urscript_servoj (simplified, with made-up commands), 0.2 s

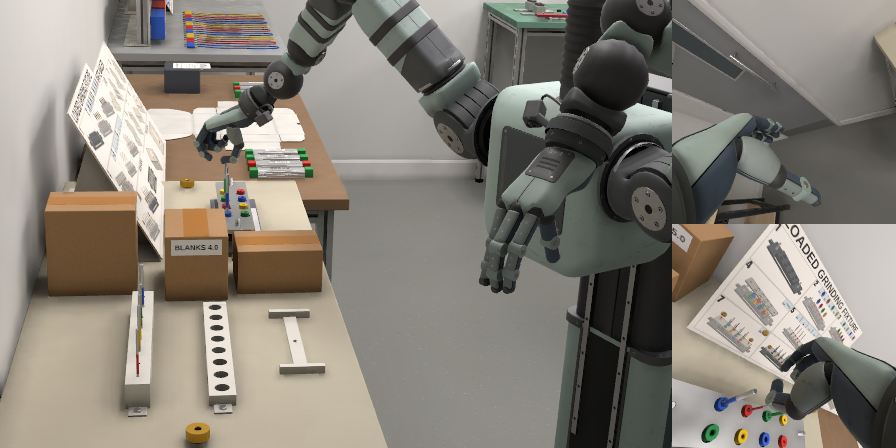R joints 148 25 -74 110 -38 11 -11, 320 -635 144, 9 -10 -99, 71 -69 13, 7, tips 14 25 90, 15 53 92, 6 36 62, -8 34 55. L joints 166 55 44 99 80 -13 -43, 470 381 330, 0 0 -100, -97 -23 0, 81, tips 13 10 103, 18 -89 104, 3 -89 105, -11 -90 102. Torso joints 728. Base. Camera 1155 1148 718, -49 -80 -33, -86 51 4
right: servoj([2.5767, 0.4408, -1.2873, 1.9204, -0.6676, 0.1890, -0.1853])
right: rq_move(234)
right: set_thumb([0.014, 0.025, 0.090])
right: set_index([0.015, 0.053, 0.092])
right: set_middle([0.006, 0.036, 0.062])
right: set_ring([-0.008, 0.034, 0.055])
left: servoj([2.8903, 0.9548, 0.7679, 1.7204, 1.3904, -0.2319, -0.7534])
left: rq_move(0)
left: set_thumb([0.013, 0.010, 0.103])
left: set_index([0.018, -0.089, 0.104])
left: set_middle([0.003, -0.089, 0.105])
left: set_ring([-0.011, -0.090, 0.102])
set_torso([0.728])
set_base([0.000, 0.000, 0.0000])

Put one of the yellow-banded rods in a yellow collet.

right: servoj([2.5612, 0.3193, -1.2065, 2.0086, -0.6449, 0.2059, -0.1541])
right: rq_move(233)
right: set_thumb([0.015, 0.025, 0.091])
right: set_index([0.015, 0.054, 0.092])
left: servoj([2.8920, 0.9558, 0.7682, 1.7217, 1.3916, -0.2325, -0.7531])
set_base([0.000, 0.000, 0.0003])
